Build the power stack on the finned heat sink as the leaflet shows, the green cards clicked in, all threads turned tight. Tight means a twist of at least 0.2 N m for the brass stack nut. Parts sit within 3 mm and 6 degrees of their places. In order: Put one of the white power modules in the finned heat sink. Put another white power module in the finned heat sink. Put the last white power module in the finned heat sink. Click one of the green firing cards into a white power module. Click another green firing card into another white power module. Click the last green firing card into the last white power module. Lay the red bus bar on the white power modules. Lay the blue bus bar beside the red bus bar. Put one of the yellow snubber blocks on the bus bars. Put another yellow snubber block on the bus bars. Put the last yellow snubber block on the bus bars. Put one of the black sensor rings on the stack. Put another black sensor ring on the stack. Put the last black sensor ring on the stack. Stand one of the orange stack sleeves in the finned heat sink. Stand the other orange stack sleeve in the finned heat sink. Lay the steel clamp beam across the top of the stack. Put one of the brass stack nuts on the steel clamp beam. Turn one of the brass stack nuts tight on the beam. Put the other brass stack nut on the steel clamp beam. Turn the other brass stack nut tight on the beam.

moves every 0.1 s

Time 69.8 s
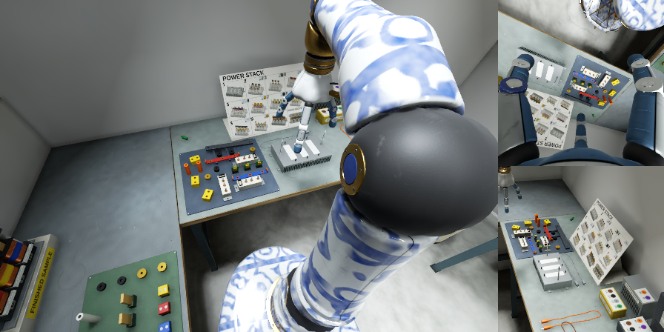C549 R536589355500600500402500478142t500418647i571541647m429541647e532535274

hold
Rt500506500i495497500m505497500
Rt500512500i490494500m510494500
Rt500511500i490494500m510494500
Rt500509499i491495499m509495499
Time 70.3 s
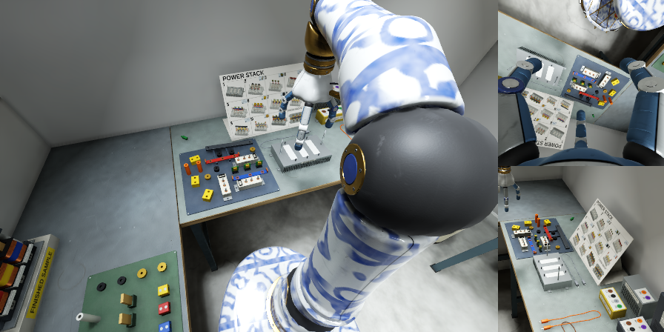C549 R536589355500600500402500478124t500430647i561535647m440535647e532535274

Rt500506500i491495500m509495500
Rt500505500i490495500m510495500
Rt500506500i490494500m510494500
Rt500507500i490494500m510494500
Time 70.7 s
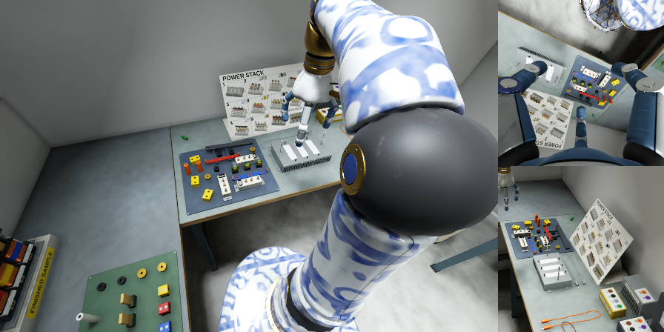C549 R536589355500600500402500478101t500437647i549529647m451529647e532535274

Rt500508500i490494500m510494500
Rt500508500i490494500m510494500
Rt500508500i490494500m510494500
Rt500508500i496498500m504498500
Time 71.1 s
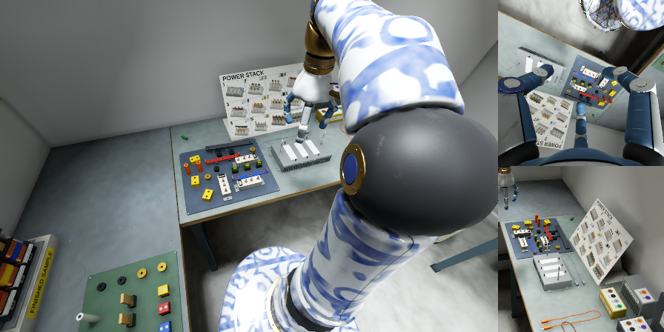C549 R536589355500600500402500478077t500447647i538522647m462522647e532535274

Rt500509500i496497500m504497500
Rt500510500i497498500m503498500
Rt500501500
Rt500511498i483490495m517490495
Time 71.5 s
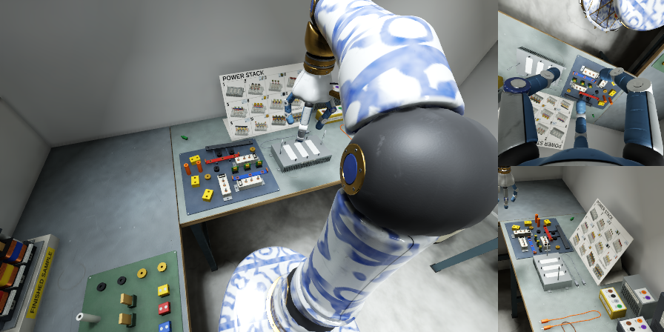C549 R536589355500600500402500478066t500455647i534520647m466520647e532535274

Rt500503500i499500500m501500500
Rt500505500
hold
hold
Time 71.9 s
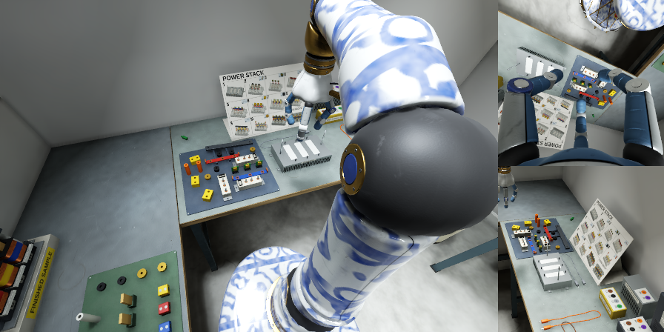C549 R536589355500600500402500478061t500461646i533519647m467519647e532535274

hold
B503499500
B511495500
R500500501 B522491500
B531487500
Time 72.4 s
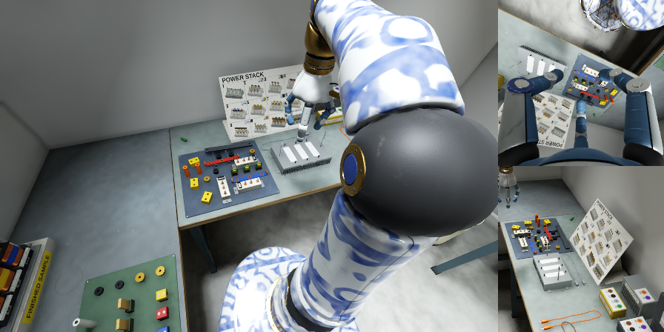C549 R536589355500600500402500478062t500461646i534520647m466520647e532535274

B537485500
B539483500
B538484500
B534486500
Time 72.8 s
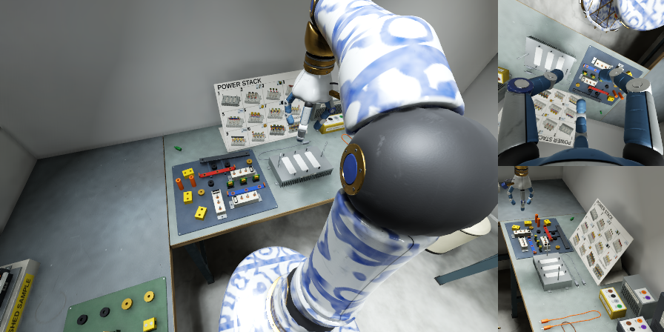C549 R536589355500600499402500478062t500461646i534520647m466520647e532535273

B526490500
B515494500
hold
hold
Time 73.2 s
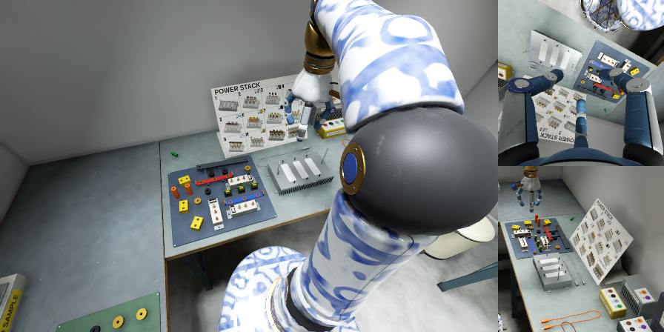C549 R536589355500600499402500478062t500461646i534520647m466520647e532535274

hold
hold
hold
hold
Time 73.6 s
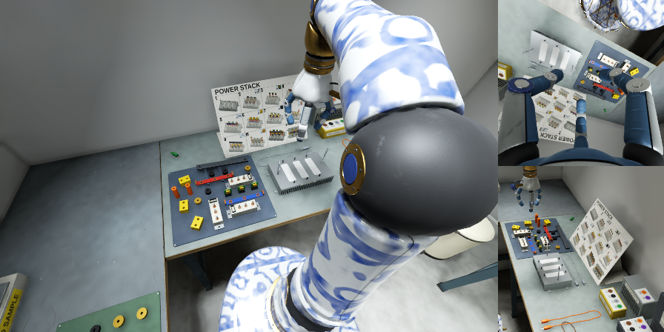C549 R536589355500600500402500478062t500461646i534520647m466520647e532535274

R495497498500503500500i499500500
R490498497500506500500
R482512495500512500500
R476530494500517500500
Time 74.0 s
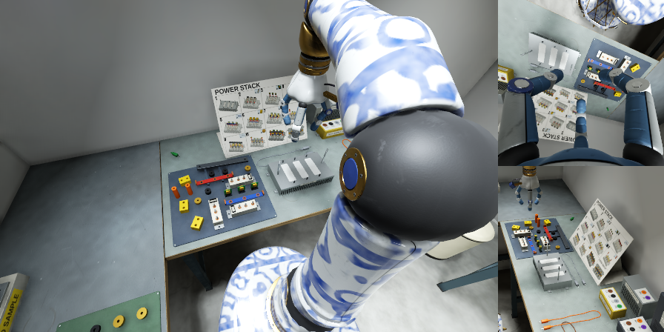C549 R532590354500600500401500487061t500461646i533520647m466520647e532535272

R474541493500522500500
R474545493500526501500
R474546493500529501500m501499500
R475546493500531500500
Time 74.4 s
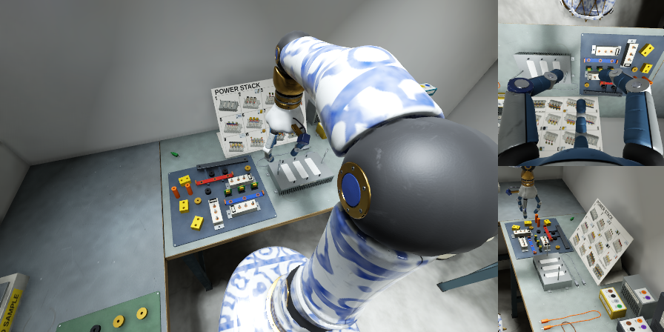C549 R521609351500600499403500523061t500461646i533520647m466520647e531535270

R475545493500533500500
R475545493500533501500
R474546493500533501500
R474546493501532500500
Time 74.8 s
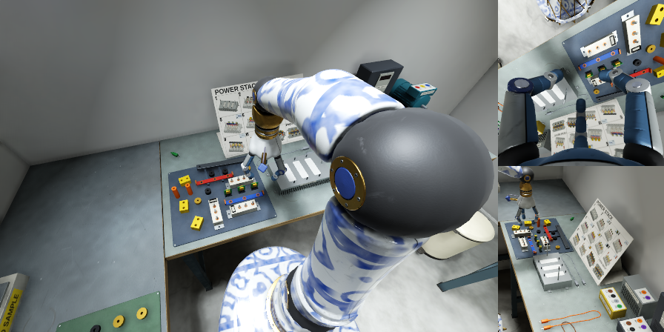C549 R511628347500600499423501564061t500461646i533520647m467519647e530535274

R474546493501531500500
R475545493500528501500
R477544493500524501500
R479541494500520501500
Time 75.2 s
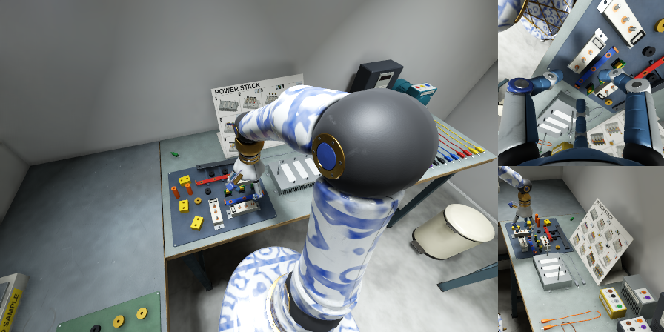C549 R500647344500600499455501589061t500461646i533520647m467519647e528537284

R485533496501514501500
R491523498501509501500
R497511499
R499503499500501500500
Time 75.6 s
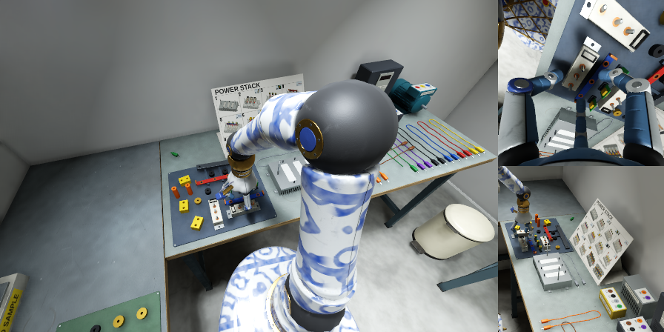C549 R496658343500600500468500595061t500461646i533520647m467519647e525539291

R500500500
hold
hold
hold
R500507501
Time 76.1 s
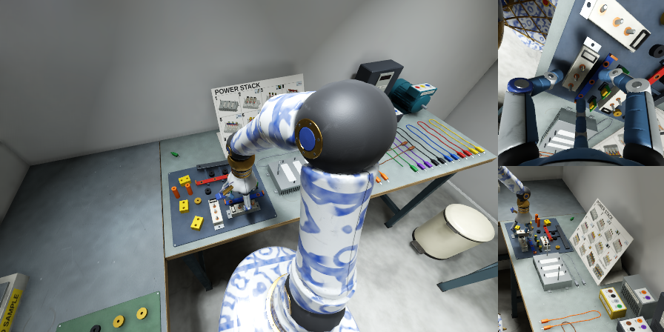C549 R496658343500600500468500595061t500461646i533520647m467519647e525539291

R499516502
R499524502
R500526501
R500521500
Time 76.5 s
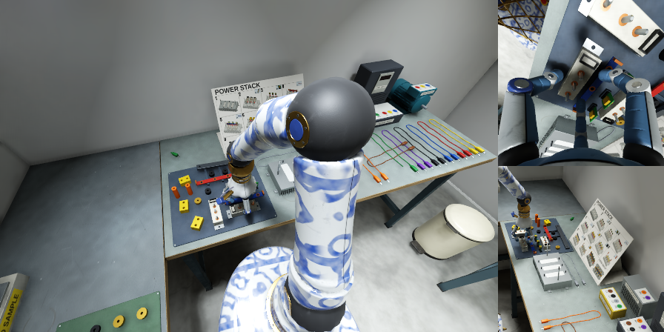C549 R495666344500600500468500595061t500461646i533520647m467519647e524542298

R500514500
R500507500
hold
hold
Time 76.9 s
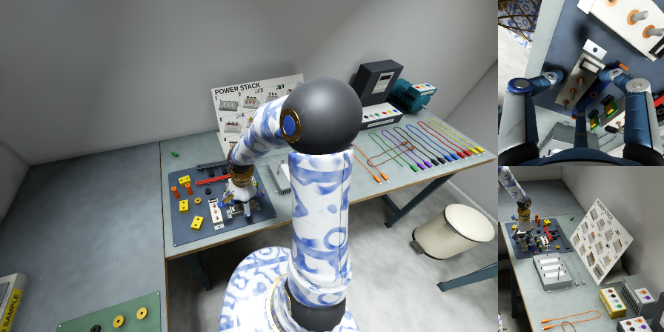C549 R495670344500600500468500595061t500461646i533520647m467519647e523543301

hold
Rt500505500i495496500m505497500
Rt500511500i490494500m510494500
Rt500512500i489493500m511494500
Rt500512500i489493500m511494500
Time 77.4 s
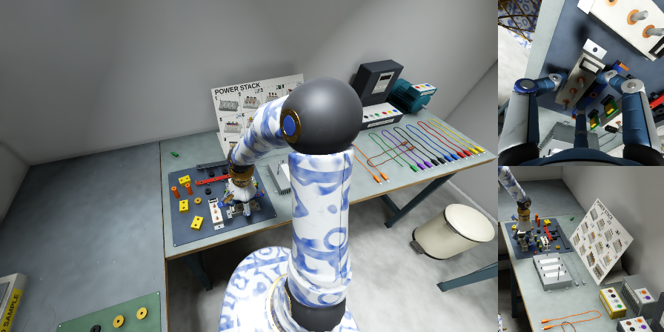C549 R495670344500600500468500595045t500469647i526516647m474516647e523543301

Rt500502499i498498499m502498499
Rt500505497i495495496m505495496
Rt500508496i491493494m509493494
hold
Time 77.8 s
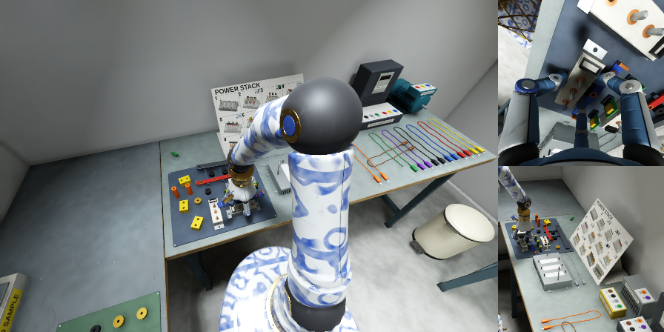C549 R495670344500600500468500595040t500469647i523515646m478515646e523543301

R500496500t500511497m508494497
R500489500i494494498m506494498
R500478500500503500500t500510497i493493497m507493497
R500468499500507500500
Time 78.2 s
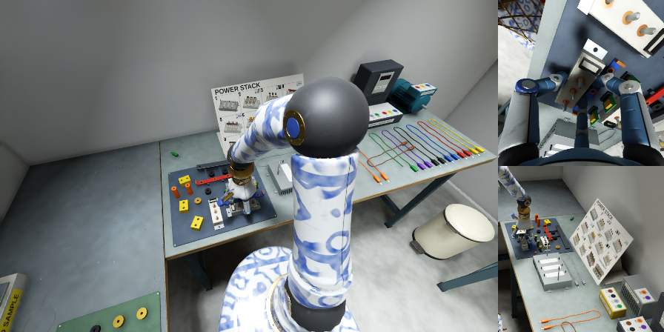C549 R496666344500600500469500595038t500469647i520515645m480515645e524542298

R503459502500511500500
R509453506500515500500
R520456513499519500500
R531466521499522500500
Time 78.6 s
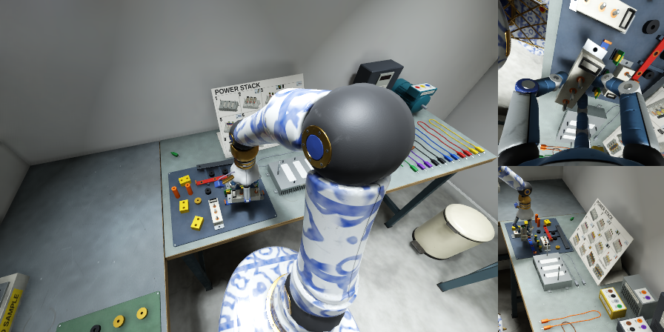C549 R499648346500600500490500599037t500469647i520514645m481514645e527537286

R540476528500523500500
R543482530500525500500
R544484530500526500500
R544485531500527499500i495493498m505493498
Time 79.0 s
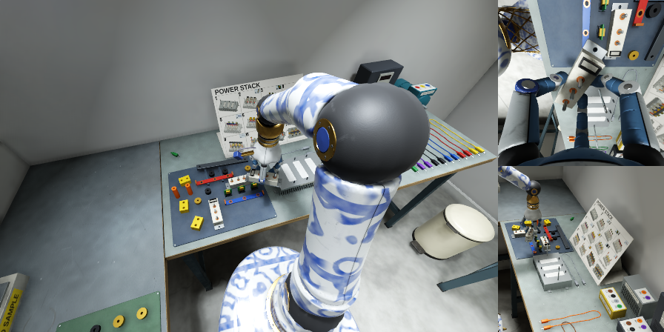C549 R516640358499600500525500597037t500469647i520514645m481514645e530538288

R545485531500527499500
R545486530500527500500
R544486530500527500500
R544486530500527500500
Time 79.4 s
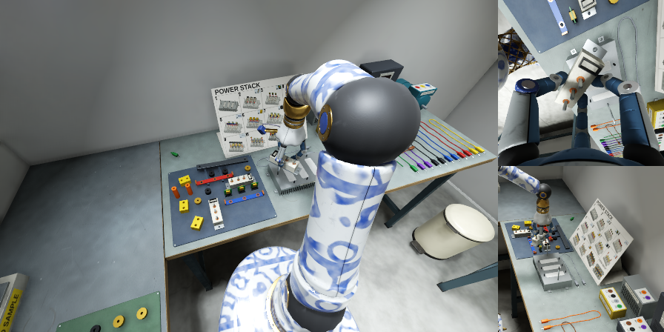C549 R535634371499600499560501580037t500469647i520514645m481514645e533540296

R544488531501526499500
R545494531501524499500i495493497m505492497
R537509525500522499500
R523530516500521500500
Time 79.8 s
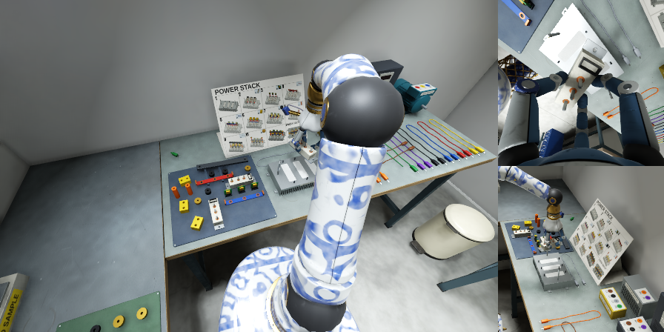C549 R552633383500600499584501554037t500469647i519514645m481514645e537546307

R510543508501518500500
R503545502501514500500i494494497m506494497e504510515
R500538500501510500500e503508512
R499528499500506500500e502507509
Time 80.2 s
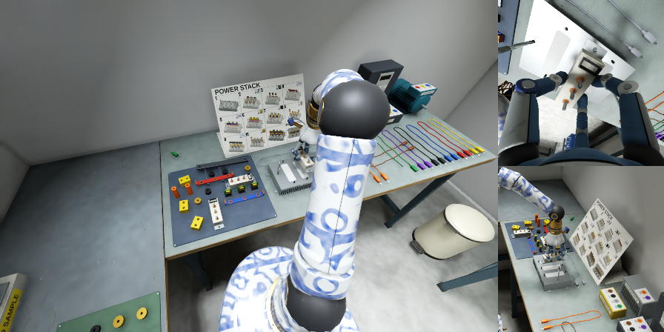C549 R555650385499600500594501534036t500469647i519514645m481514645e539550314

R498516499
R499507499
R500500500501500500500
hold
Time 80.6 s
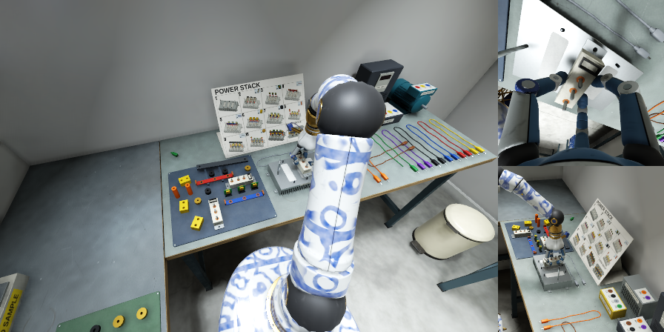C549 R555655385500600500595500532036t500469647i519514645m481514645e539552316

hold
hold
R501501498
R503503497499500501500
hold
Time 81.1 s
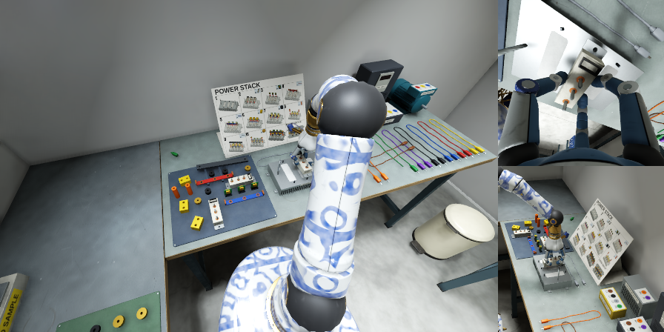C549 R556655385499600500595501532036t500469647i519514645m481514645e540552316

hold
R500499500500500501500
hold
hold
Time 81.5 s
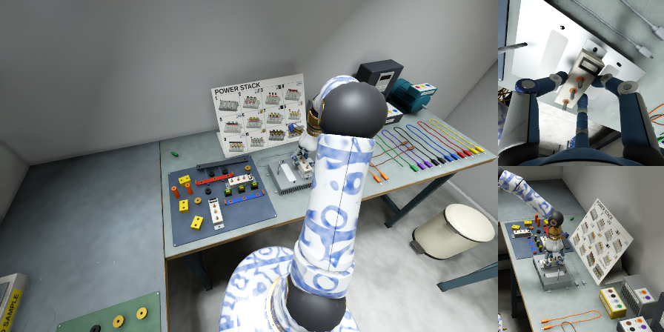C549 R556656385498600499595502532036t500469647i519514645m481514645e540552316

hold
hold
R501500499
R501502499
R500503499
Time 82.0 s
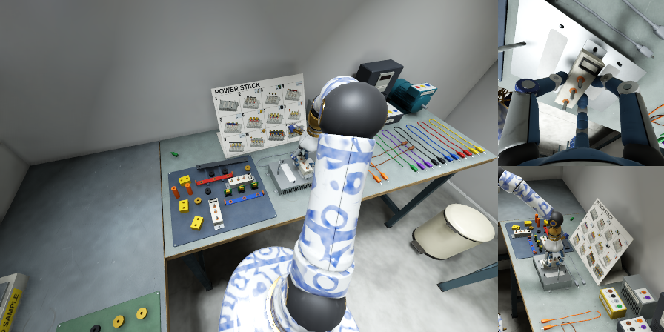C549 R556656384498600499595502532036t500469647i519514645m481514645e540552316

R500504500
R500505500
R500506500
R500507500
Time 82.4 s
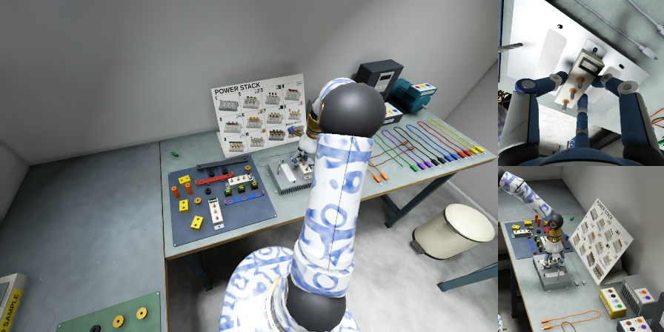C549 R556659384498600499595502532036t500469647i519514645m481514645e541553317

R500507500
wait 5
R500501500t500505499i497497499m502497499
Rt500501500i499500500m501500500
Rt500499500i501500500m499500500
Rt500498500i502501500m498501500
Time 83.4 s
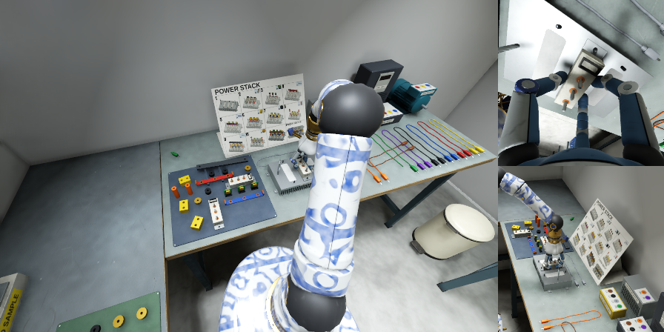C549 R556660385498600499595502532037t500468647i519515645m481515645e541553318

Rt500498500i503501500m497501500
Rt500497500i503501500m497501500
Rt500493500i511504501m489504501
Rt500495499i511503501m489503501
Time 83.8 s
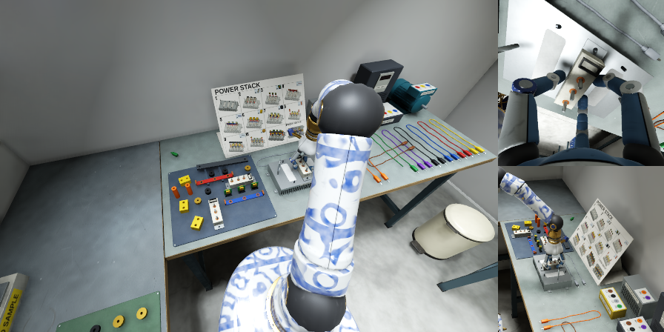C549 R556661385498600499595502532043t500465647i522516645m479516645e541554318

Rt500498499m490503501
Ri505501501
R500495499
R500488499
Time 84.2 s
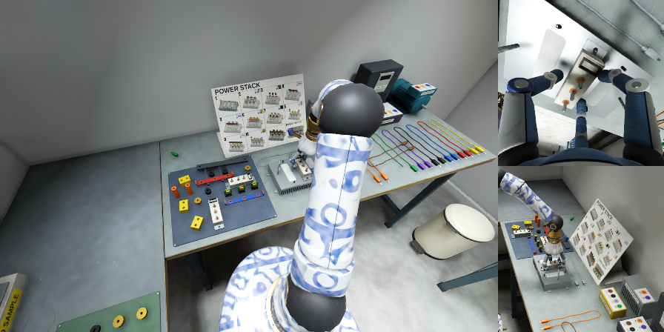C549 R556660384498600499595502532060t500461646i532519647m468520646e541553318

R500476500i501500500m499500500
R500463500
R496454497
R489452494
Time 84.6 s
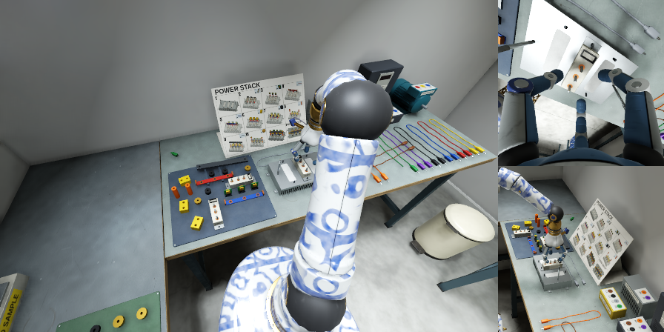C549 R555646384498600500595502532060t500461646i533519647m467519646e539549312

R476463487500500500500
R462481480
R453496474
R450505473
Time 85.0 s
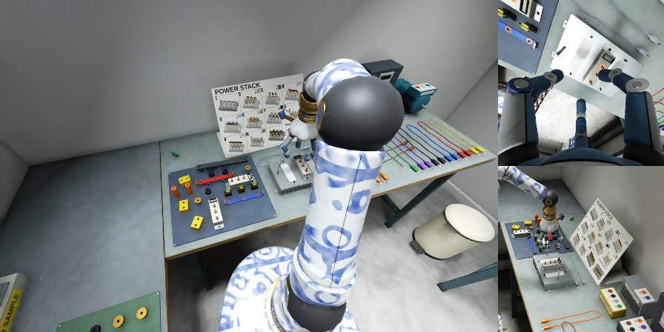C549 R542637377498600500595502532060t500461646i533519647m467519646e534543301

R450508473
R450508473499500499500
R450508472
R450508472
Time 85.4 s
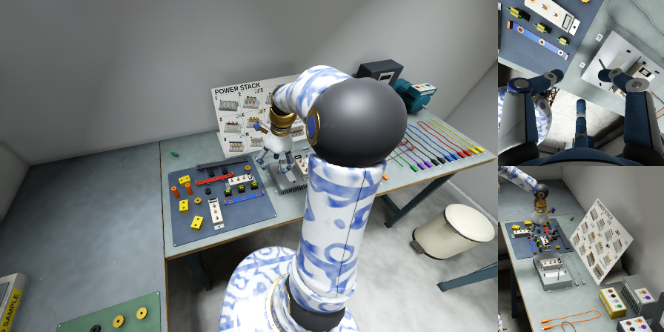C549 R521640365500600500595500532060t500461646i533519647m467519646e529539293

R450508473
R450508473
R450508473500501500500
R450508473
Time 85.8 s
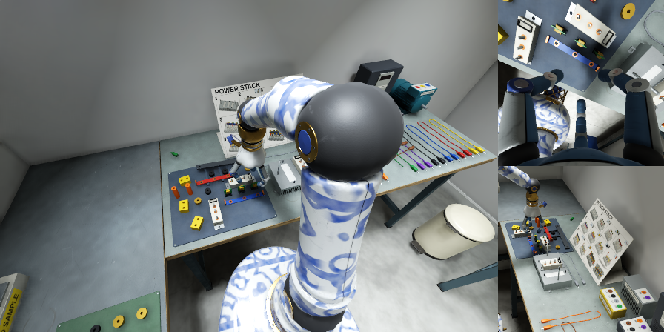C549 R500643354500600500595500531060t500461646i533519647m467519646e525538288

R450509473
R450510473
R455516475
R461524478
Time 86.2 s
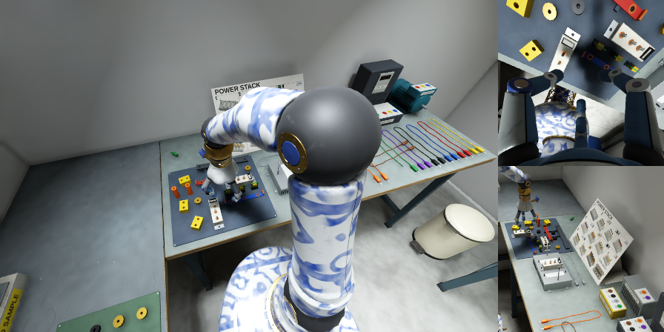C549 R480648343501600500595499531060t500461646i533519647m467519646e519539288

R472528485
R486526493
R497518499
R501509500
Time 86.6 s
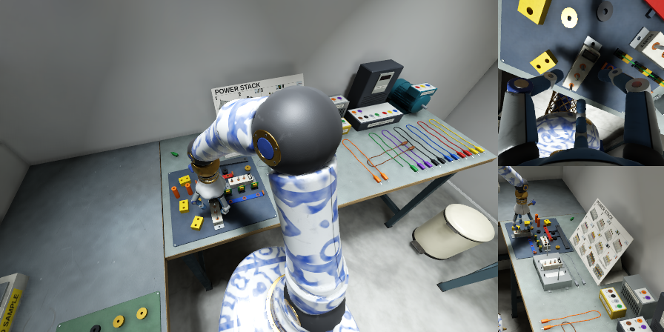C549 R473658338500600500595500531060t500461646i533519647m467519646e514541293

hold
hold
hold
hold
R500506502
